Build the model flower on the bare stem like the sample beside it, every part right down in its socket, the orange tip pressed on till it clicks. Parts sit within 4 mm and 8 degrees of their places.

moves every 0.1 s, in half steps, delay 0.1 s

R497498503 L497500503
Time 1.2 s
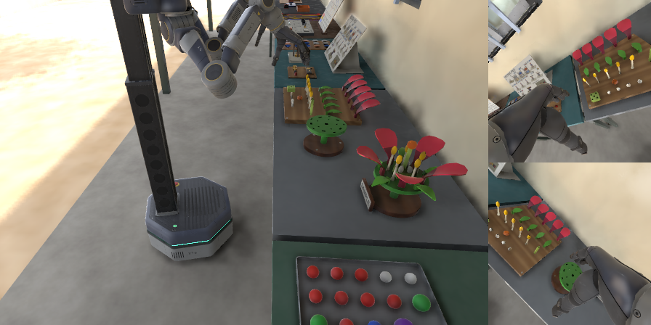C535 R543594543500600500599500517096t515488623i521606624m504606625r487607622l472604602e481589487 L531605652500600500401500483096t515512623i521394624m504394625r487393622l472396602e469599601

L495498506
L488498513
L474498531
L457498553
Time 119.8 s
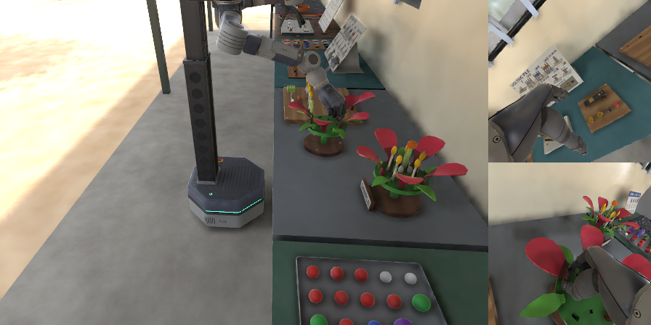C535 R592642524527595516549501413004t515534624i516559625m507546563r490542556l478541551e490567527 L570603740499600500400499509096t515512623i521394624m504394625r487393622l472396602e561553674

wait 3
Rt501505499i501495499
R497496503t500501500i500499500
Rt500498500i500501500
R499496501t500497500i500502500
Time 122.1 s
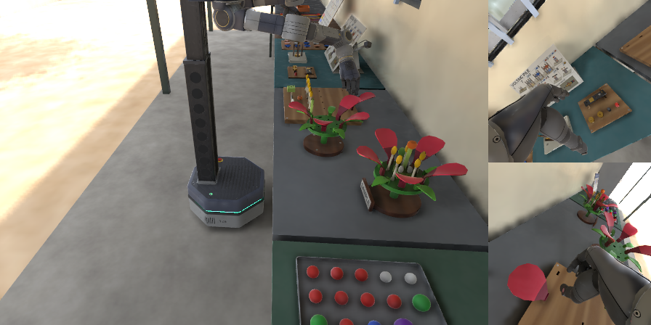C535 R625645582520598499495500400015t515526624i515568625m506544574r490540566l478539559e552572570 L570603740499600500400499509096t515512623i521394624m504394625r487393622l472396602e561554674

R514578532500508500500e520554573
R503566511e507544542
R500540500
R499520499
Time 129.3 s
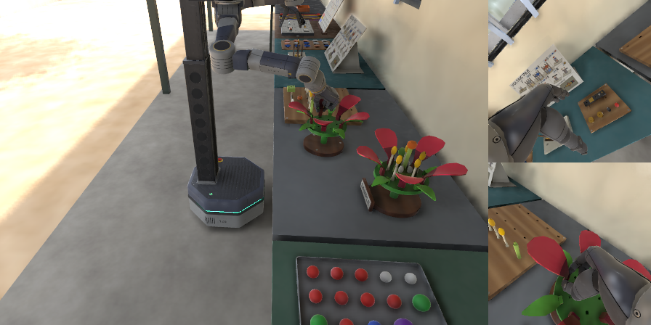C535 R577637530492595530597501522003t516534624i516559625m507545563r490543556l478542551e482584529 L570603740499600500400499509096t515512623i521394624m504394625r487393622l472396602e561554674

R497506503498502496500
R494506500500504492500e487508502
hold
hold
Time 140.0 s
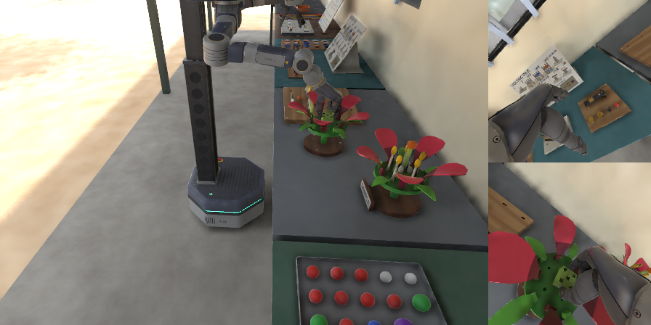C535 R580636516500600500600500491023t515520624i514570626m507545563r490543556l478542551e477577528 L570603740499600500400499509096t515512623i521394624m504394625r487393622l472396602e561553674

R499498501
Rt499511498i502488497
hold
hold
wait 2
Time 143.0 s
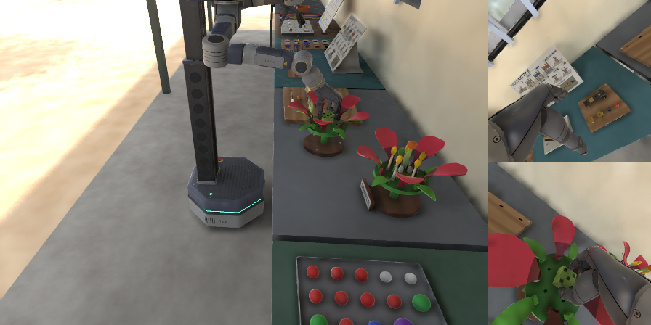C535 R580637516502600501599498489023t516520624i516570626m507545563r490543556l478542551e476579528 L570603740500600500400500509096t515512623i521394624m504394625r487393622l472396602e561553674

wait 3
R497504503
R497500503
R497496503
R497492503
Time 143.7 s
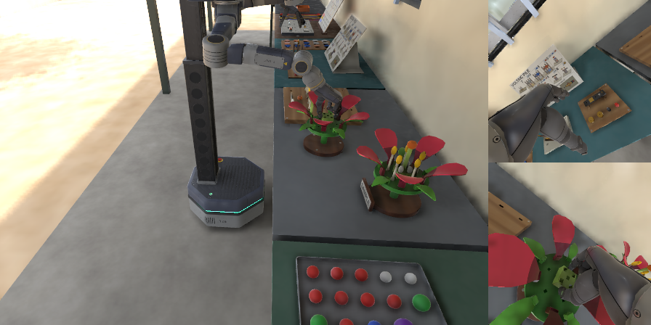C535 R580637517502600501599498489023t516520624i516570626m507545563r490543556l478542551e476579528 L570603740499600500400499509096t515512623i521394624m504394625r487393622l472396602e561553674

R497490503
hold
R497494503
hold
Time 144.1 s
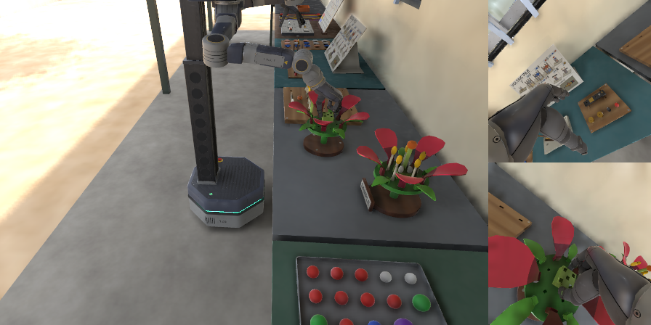C535 R580636517502600501599498489023t517520624i516570626m507545563r490543556l478542551e476578528 L570603740499600500400499509096t515512623i521394624m504394625r487393622l472396602e561553674

hold
Rt500512498i501489497
hold
hold
hold
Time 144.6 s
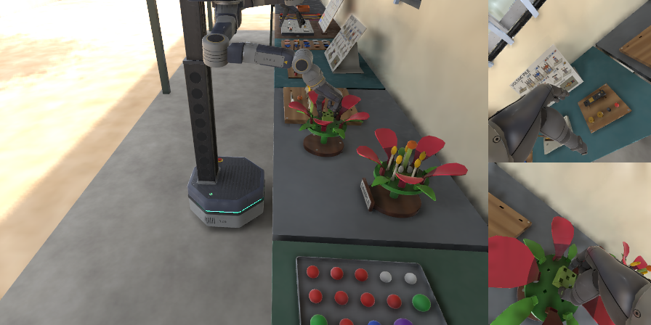C535 R580636517502600501599498489023t516520624i516570625m507545563r490543556l478542551e476578528 L570603740499600500400499509096t515512623i521394624m504394625r487393622l472396602e561553674

hold
R497498500
R497500500
R497500500
hold
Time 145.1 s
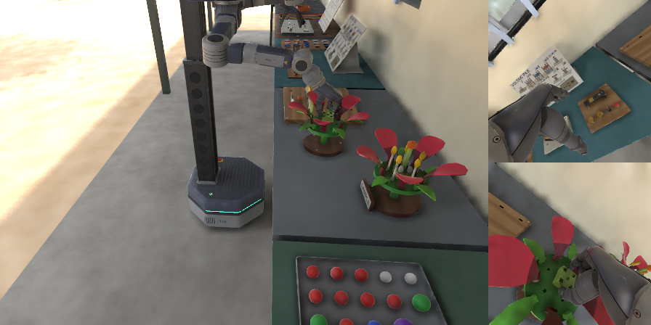C535 R580636516502600501599498489023t516520624i515570625m507545563r490543556l478542551e476578528 L570603740499600500400499509096t515512623i521394624m504394625r487393622l472396602e561553674

R499502501
R500504500
R500506503496496499500
R497506506492490500500
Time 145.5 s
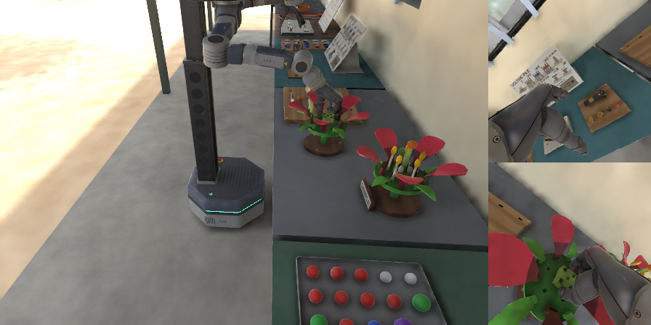C535 R580637516502600501599498489023t516520624i515570625m507545563r490543556l478542551e476579528 L570603740499600500400499509096t515512623i521394624m504394625r487393622l472396602e561553674

hold
hold
R499498501499500499500
hold
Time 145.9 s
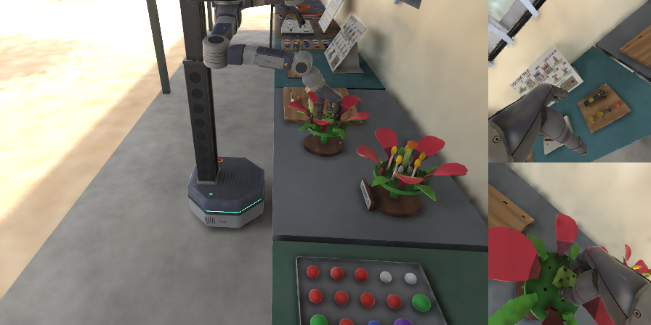C535 R580638516502600498600498493023t516520624i515570625m507545563r490543556l478542551e476579528 L570603740499600500400499509096t515512623i521394624m504394625r487393622l472396602e561553674

R497498503
hold
hold
R500504503
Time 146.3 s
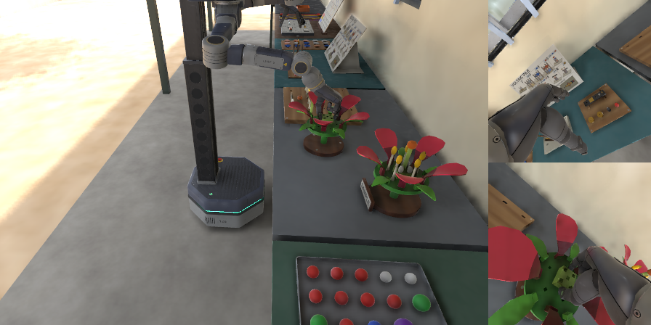C535 R580638516502600497600498493023t516520624i515570625m507545563r490543556l478542551e476580529 L570603740499600500400499509096t515512623i521394624m504394625r487393622l472396602e561553674

R499510504497500500500
R499510504496500502500
R497508503496500502500
hold
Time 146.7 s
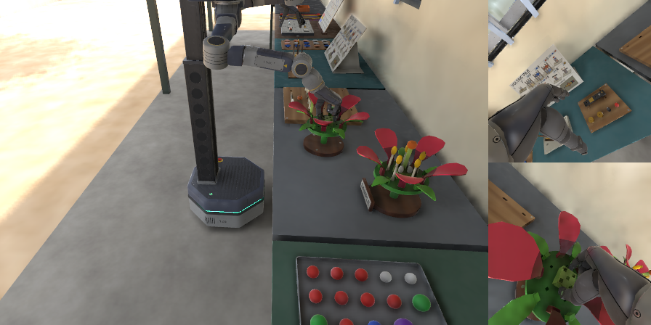C535 R580640517501600495600498493023t516520624i515570625m507545563r490543556l478542551e476580529 L570603740499600500400499509096t515512623i521394624m504394625r487393622l472396602e561553674

hold
R499498501
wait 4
Rt499506499i500495499
Rt500499500i500499500
Rt500498500i500501500
R497496503t500497500i500503500
R497488503t500497500i500504500e503488497
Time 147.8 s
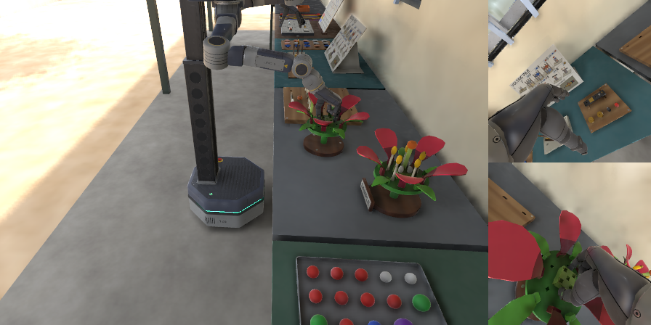C535 R580641517501600495600498493026t516518624i515572625m507545563r490543556l478542551e477580529 L570603740499600500400499509096t515512623i521394624m504394625r487393622l472396602e561553674

R497476503t500497500i500504500e501480496
R497452506t500499500i500504500m500499505r500498503l500499501
R496426513500498500500m500499506r500498506l501498505
R491416539500492500500t499500500m500500506r500498506l500499504
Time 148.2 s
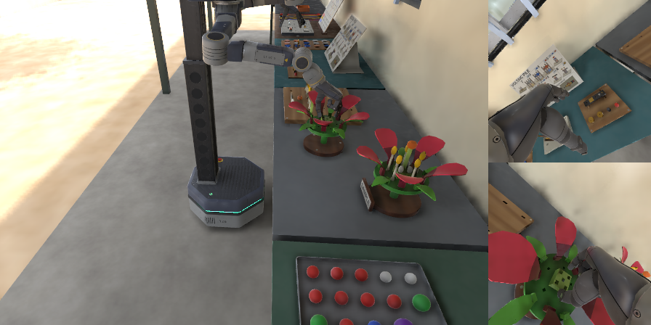C535 R580633517501600495600498493030t516515624i515577625m507544566r490541558l478541552e476576528 L570603740499600500400499509096t515512623i521394624m504394625r487393622l472396602e561553674

R484420570501484501500m499500506r500500503l500499503e486460498
R478442597503476500500m499500505r500500502l501498503e482464499
R474466616503472500500r500500502
R471488626501470501500m500500502r500499503l501499502
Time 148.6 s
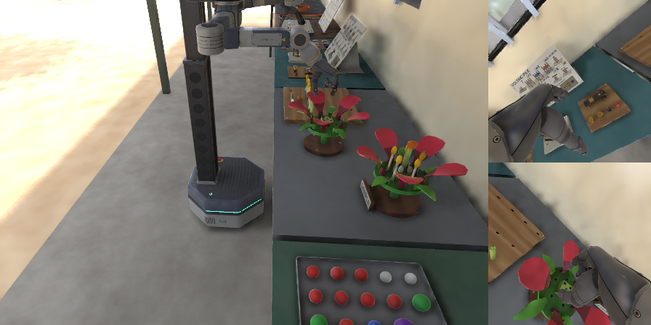C535 R576619537502600496600498510031t515515624i515577625m506544573r490540563l479538557e471568528 L570603740499600500400499509096t515512623i521394624m504394625r487393622l472396602e561554674

R472500627501470501500r500500502l500500501e501502501
R472518627504470501500r500500502l500501501e506508500
R472536627504468501500e520516499
R472560627501468501500l500501501e527532498
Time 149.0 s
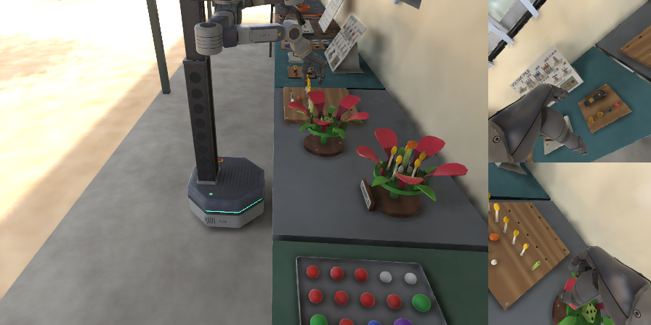C535 R570621561502600497596499529031t515515624i515578625m506544574r490540565l479538558e471568528 L570603740499600500400500509096t515512623i521394624m504394625r487393622l472396602e561553674

R472576627501470501500e538546500
R472586627503470503500e550554502
R473588625503470503500
R474588616503472500500
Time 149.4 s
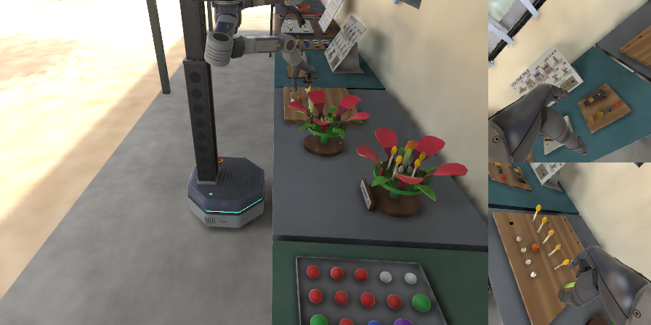C535 R564638588500600499586500551031t515515624i515578625m506544574r490540566l479539559e479577528 L570603740499600500400500509096t515512623i521394624m504394625r487393622l472396602e561553674

R477588601501476499500
R483578569500484500500
R490564537500490500500
R495542514
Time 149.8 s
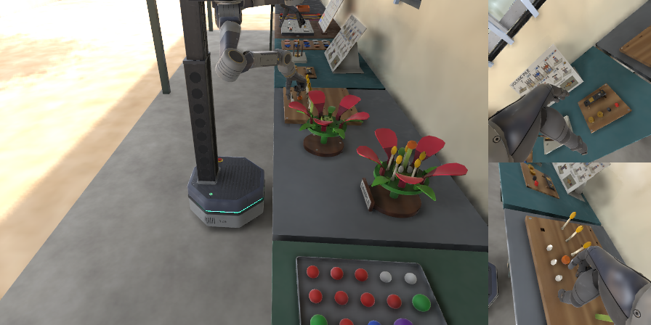C535 R560657607500600500577500564031t515515624i515578625m506544574r490540566l479539559e488593532 L570603740499600500400499509096t515512623i521394624m504394625r487393622l472396602e561553674

R496522504
R497508500
hold
R500498500
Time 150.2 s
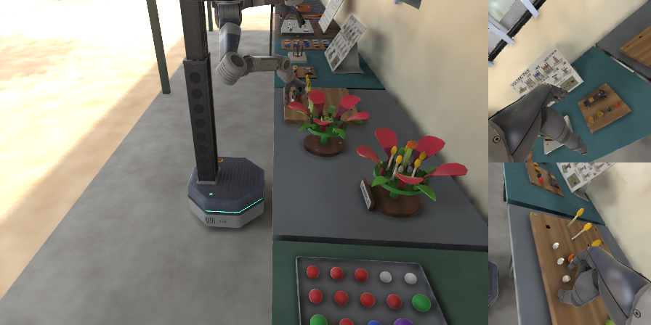C535 R560661608500600500576500565031t515515624i515578625m506544574r490540566l479539559e488597534 L570603740499600500400500509096t515512623i521394624m504394625r487393622l472396602e561553674

hold
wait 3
R499500499
hold
hold
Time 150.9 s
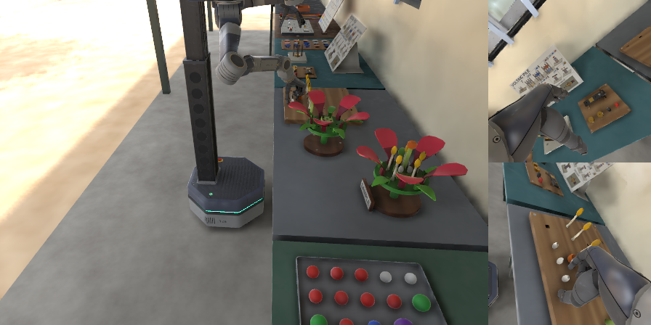C535 R560661608500600500576500564031t515515624i515578625m506544574r490540566l479539559e488596534 L570603740499600500400499509096t515512623i521394624m504394625r487393622l472396602e561553674

hold
Rt500509500i500492500
Rt500503500i500498500
Rt500507499i500493499m500500498r500500498l500500499
Rt500504500i500495500m501500500r500500501l500500501
Ri500496500m500500501r500500501
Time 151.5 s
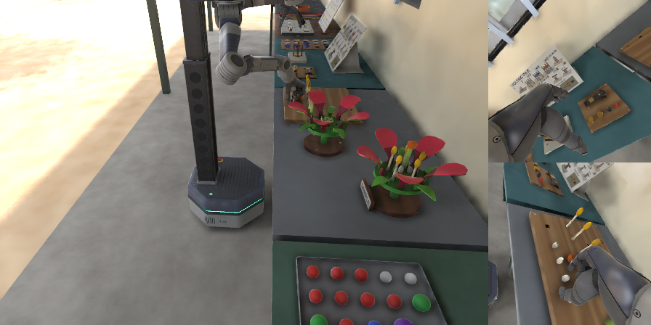C535 R560661608500600500576500564023t515520624i515573625m506544574r490540566l478539559e488596534 L570603740499600500400499509096t515512623i521394624m504394625r487393622l472396602e561553674

Rt500503500i500497500m500500501r500500501
Rt500501500l501500500
Rt500505499i500494499m500500499r500500498l501500498
Rt500501500i500499500m499500500r500500499l500500499
Rt500505499i500496499m500500499r500500499l500500499
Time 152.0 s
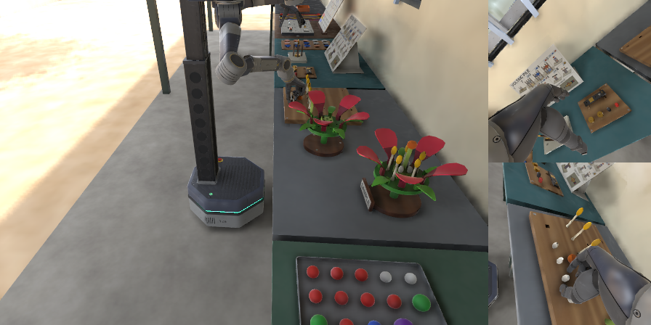C535 R560661608500600500576500564013t515527624i515566625m506543574r490540565l479539559e488596534 L570603740499600500400499509096t515512623i521394624m504394625r487393622l472396602e561553674

Rt500500501i500501500m500500501r500500501l500500501
Rt500504499i500496499m500500499r500500499l501500500
Rt500499500i500501500m500500501r500500501l500500501
Rt500498500i500502501
Ri499503501
Rt500503501i500498501
R497500503i500496500
Rt500505500i500495500
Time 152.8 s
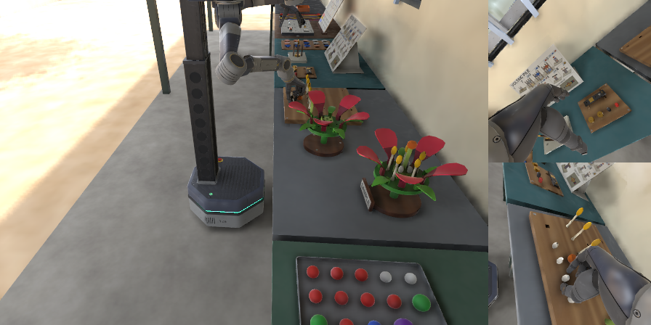C535 R560661608500600500576500564010t515530625i516565626m506543574r490540566l478539560e488596534 L570603740499600500400499509096t515512623i521394624m504394625r487393622l472396602e561553674

Rt500505500i500495500
Rt500505500i500495500
Rt500504500i501495500
Rt500501500i500498500
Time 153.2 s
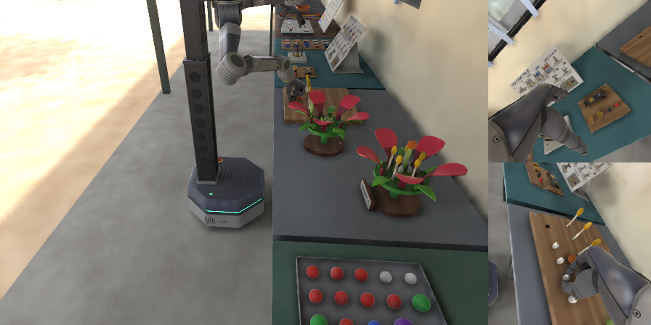C535 R560661608500600500576500564003t515534625i515560626m506543574r490540566l478539560e488597534 L570603740499600500400499509096t515512623i521394624m504394625r487393622l472396602e561553674

Rt500505498i501495498m500500499r500500499l500500499
Rt500510497i501491497m500500497r500500497l501500497
Rt501512496i502489496
R499494501m500500497r500500497l501501497
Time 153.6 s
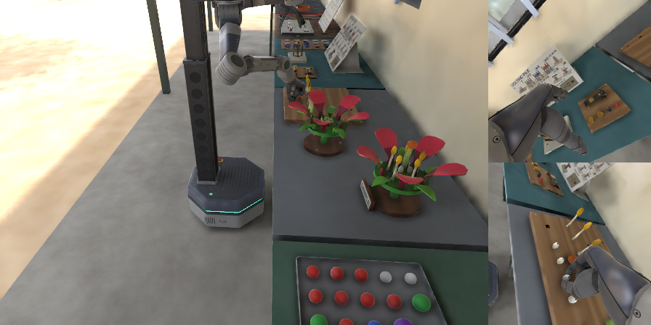C535 R560661608500600500576500564002t515534624i516559625m506544572r490540564l479539558e488597534 L570603740499600500400499509096t515512623i521394624m504394625r487393622l472396602e561553674

R497486503t502512496i502489496m500500497r500500497l501500497
R497466500m500500497r500500497l500500498
R499440499m500500497r500500497l500500498
R502418486
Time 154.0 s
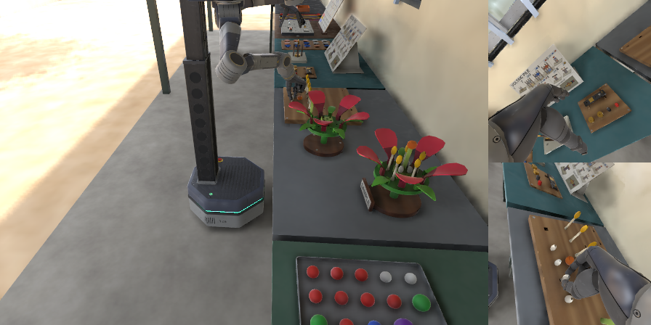C535 R560654608501600500576500564001t515535624i516559625m506544568r490540560l479540554e489593532 L570603740499600500400499509096t515512623i521394624m504394625r487393622l472396602e561553674

R504410463m500500497r500501497l500501498
R510410433
R515410405m500500497l500501498
R520408387m500500497r499501499
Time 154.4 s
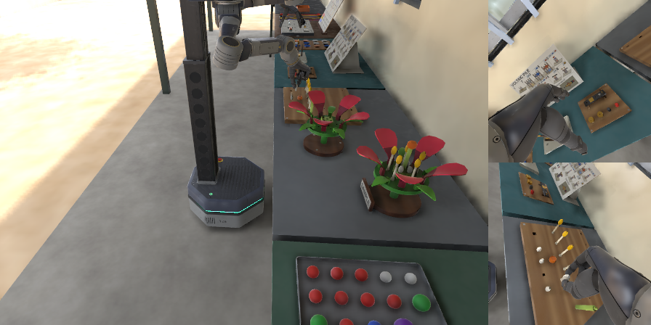C535 R563634594501600499576500564001t515535624i516559625m506544565r491541558l479541552e483576527 L570603740499600500400499509096t515512623i521394624m504394625r487393622l472396602e561553674

R521408380501500501500
R521420380
R521438380m500501499r500501499l500501499e489484500
R522460379e500494500
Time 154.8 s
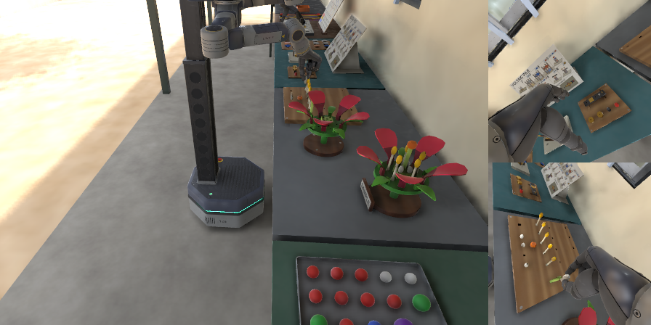C535 R568617567500600500576500564002t515535624i516559625m507544563r490541557l478541551e475570527 L570603740499600500400499509096t515512623i521394624m504394625r487393622l472396602e561553674

R522480379e511504500
R521500380e521508498
R521510380e530508498
R520524385e537514499
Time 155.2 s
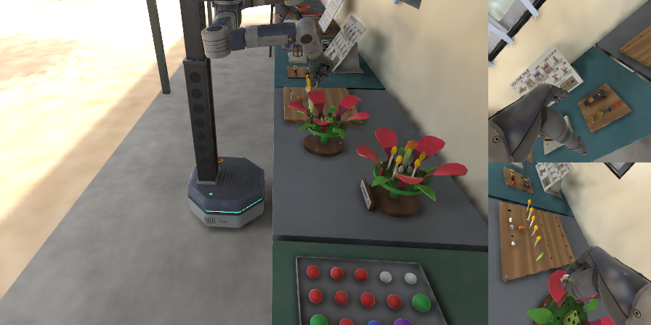C535 R573616540500600501576500565002t515535624i516559625m507545563r490542556l478542551e479571527 L570603740499600500400499509096t515512623i521394624m504394625r487393622l472396602e561554674

R517544393e540520501
R513562416e541528503
R508564447e531530505
R505554474e520524505
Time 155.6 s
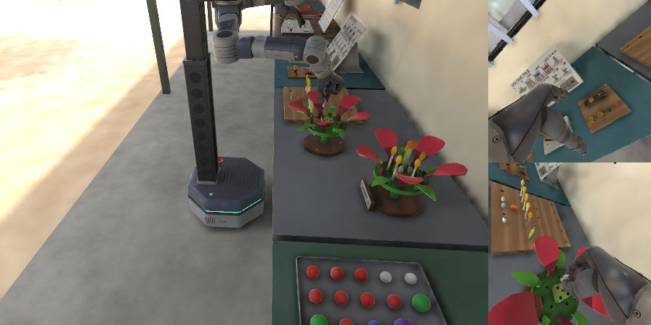C535 R577626522500600501576499565002t515535624i516559625m507545563r490542556l478542551e485575527 L570603740499600500400500509096t515512623i521394624m504394625r487393622l472396602e561553674

R500532492
R497512500
hold
hold
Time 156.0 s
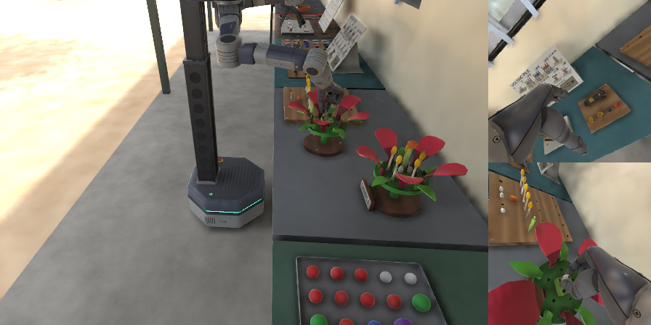C535 R577632520500600500576500565002t515535624i516559625m507545563r490542556l478542551e488579528 L570603740500600500400500509096t515512623i521394624m504394625r487393622l472396602e561553674

hold
hold
hold
R499498504
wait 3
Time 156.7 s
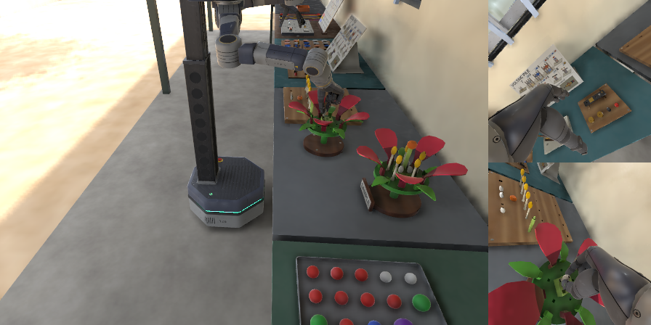C535 R577633520500600500576500564002t515535624i516559625m507545563r490542556l478542551e488579528 L570603740499600500400499509096t515512623i521394624m504394625r487393622l472396602e561553674

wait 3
R496500502
R496502502
R499504501
R501506501500502500500
R499506501504502498500
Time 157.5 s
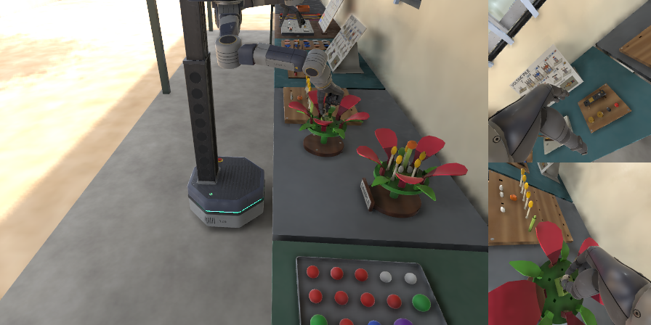C535 R577634520500600500577500564002t515535624i516559625m507545563r490542556l478542551e488579528 L570603740499600500400499509096t515512623i521394624m504394625r487393622l472396602e561553674

R497506500506502497500
hold
hold
R497498503
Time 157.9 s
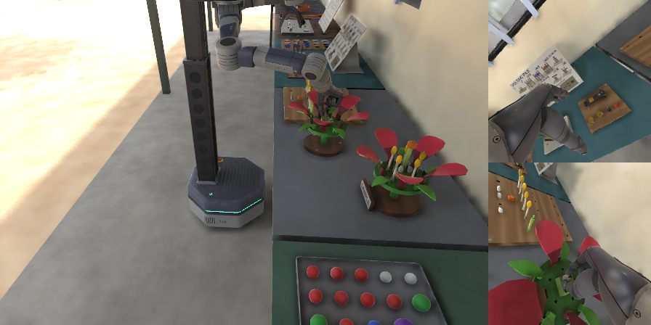C535 R577635520501600503577497563002t515535624i516559625m507545563r490542556l478542551e488581528 L570603740499600500400499509096t515512623i521394624m504394625r487393622l472396602e561553674

hold
hold
Rt503511497r500501500
hold
hold
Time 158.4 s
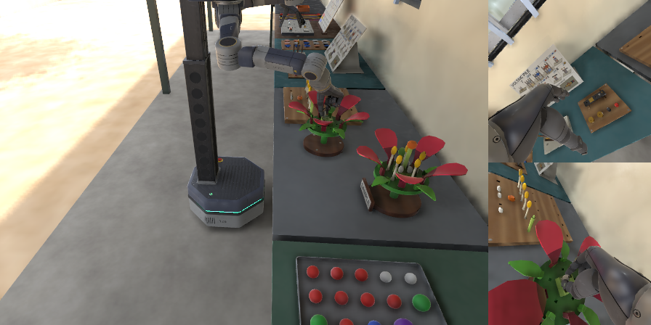C535 R577635520501600503577497563002t516535624i516559625m507545563r490542556l478542551e488581528 L570603740499600500400499509096t515512623i521394624m504394625r487393622l472396602e561553674

R499502501
R499506501501500501500
R499508501
R499506501
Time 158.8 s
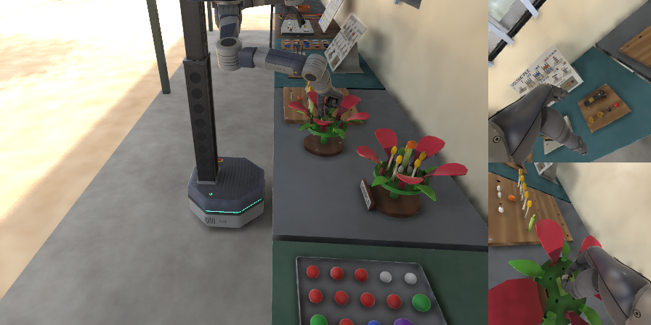C535 R577636520501600504577497563002t517535624i516559625m507545563r490543556l478542551e488582529 L570603740499600500400499509096t515512623i521394624m504394625r487393622l472396602e561553674

R497502503
Rt500512496
hold
hold
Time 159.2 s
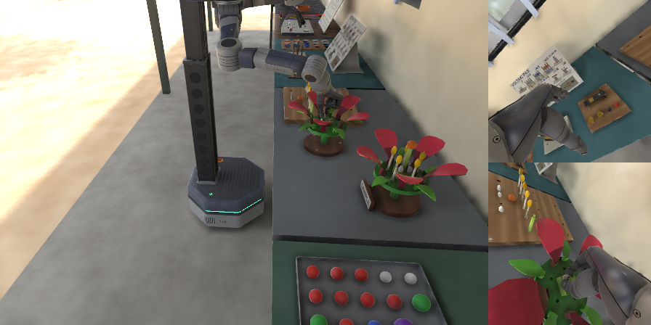C535 R577637520501600504577497563002t517535624i516559625m507545563r490543556l478542551e488582529 L570603740499600500400500509096t515512623i521394624m504394625r487393622l472396602e561553674

hold
hold
hold
Rt500506498i500494498
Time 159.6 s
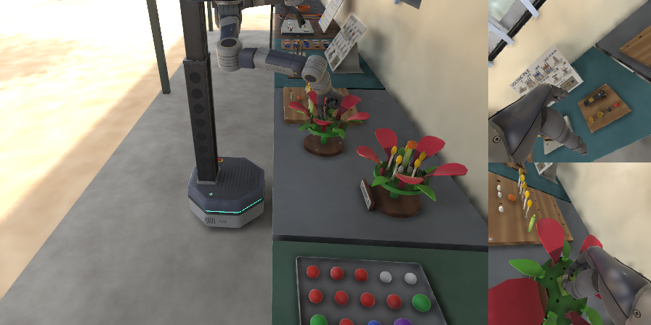C535 R577637520501600504577497563002t516535624i516559625m507545563r490543556l478542551e488582529 L570603740499600500400499509096t515512623i521394624m504394625r487393622l472396602e561553674

R499498501t501500500i500499500
Rt500499500i500501500
R499498501500502500500t500497500i500503500
R497490503t500497500i500504500
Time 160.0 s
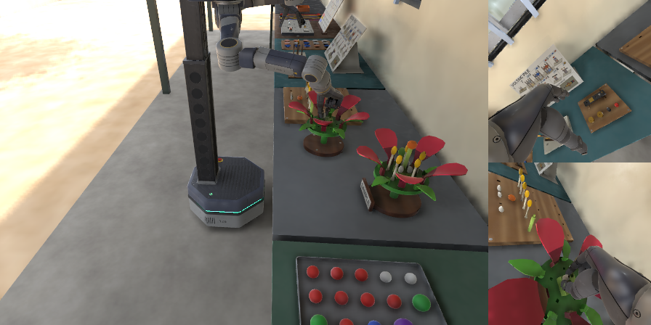C535 R577637520500600504577497563004t517533624i516560625m507545563r490543556l478542551e488582529 L570603740499600500400499509096t515512623i521394624m504394625r487393622l472396602e561553674

R499476504t500493500i500507500m500500502r500499502l500499501
R497450506t499494500i499505500m500497504r500498504l501497503
R496428513t499496500m500500507r500499503l500499504e494462492
R493416537m500500506r500499506l500499503e483458492
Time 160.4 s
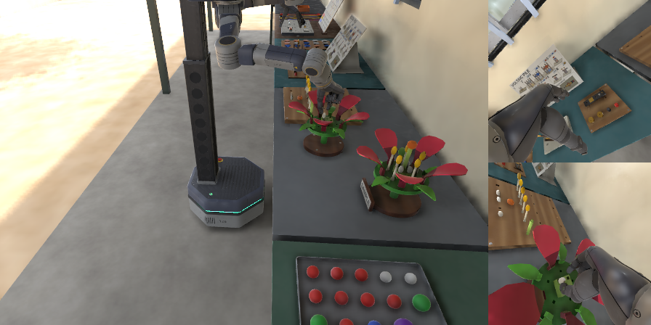C535 R577627521501600504578497563014t516527624i515567625m507543567r490541559l478540554e487577528 L570603740499600500400499509096t515512623i521394624m504394625r487393622l472396602e561553674

R488420566m500501507r500499505l501499505e476462494
R484442591499498501500r500499505e470472497
R481468608m500500502r500500502l501500504e467484500
R480486618m500500501r500500502e472490501
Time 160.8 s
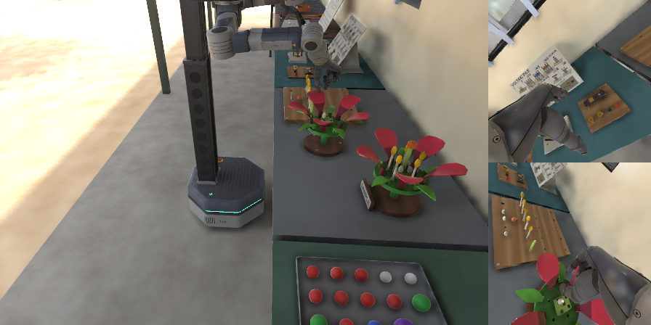C535 R575615536500600503577499563015t516526624i515567625m507544573r490540565l479539558e482572527 L570603740499600500400499509096t515512623i521394624m504394625r487393622l472396602e561553674

R480496618500500500500r500500501e477492501
R480502618499500499500e486494501
R479512620e497494500
R479532620e508500500
